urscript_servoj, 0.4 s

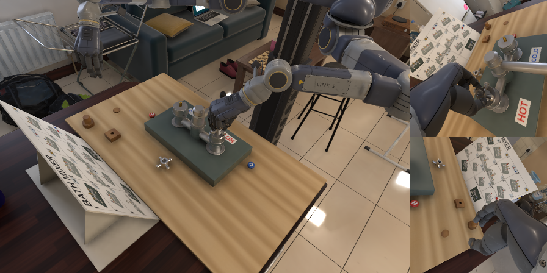R joints 55 83 -71 57 101 -76 -47, 597 -359 189, 0 0 -100, 70 71 0, 33, tips 15 23 125, 24 71 126, 6 71 125, -10 40 66, -21 39 60. L joints 50 92 -94 109 79 -47 20, 469 87 158, 2 -4 -100, -72 70 -4, 9, tips 14 -31 124, 16 -64 125, 6 -45 63, -10 -42 56, -22 -42 51. Torso joints 650. Base. Camera 938 414 713, -53 -43 -73, -68 73 7
servoj([0.9645, 1.4542, -1.2414, 1.0008, 1.7551, -1.3217, -0.8158]) # right
rq_move(167) # right
set_thumb([0.015, 0.023, 0.125]) # right
set_index([0.024, 0.071, 0.126]) # right
set_middle([0.006, 0.071, 0.125]) # right
set_ring([-0.010, 0.040, 0.066]) # right
set_little([-0.021, 0.039, 0.060]) # right
servoj([0.8752, 1.6099, -1.6383, 1.9098, 1.3766, -0.8280, 0.3529]) # left
rq_move(232) # left
set_thumb([0.014, -0.031, 0.124]) # left
set_index([0.016, -0.064, 0.125]) # left
set_middle([0.006, -0.045, 0.063]) # left
set_ring([-0.010, -0.042, 0.056]) # left
set_little([-0.022, -0.042, 0.051]) # left
set_torso([0.650])
set_base([0.000, 0.000, 0.0000])

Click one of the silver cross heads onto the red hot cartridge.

servoj([0.9624, 1.4562, -1.2408, 0.9980, 1.7557, -1.3228, -0.8156]) # right
set_middle([0.006, 0.070, 0.125]) # right
set_ring([-0.010, 0.041, 0.066]) # right
servoj([0.8767, 1.6147, -1.6304, 1.9077, 1.3924, -0.8406, 0.3444]) # left
rq_move(255) # left
set_thumb([0.019, -0.066, 0.107]) # left
set_index([0.022, -0.029, 0.108]) # left
set_middle([0.006, -0.045, 0.062]) # left
set_base([0.000, 0.000, -0.0003])
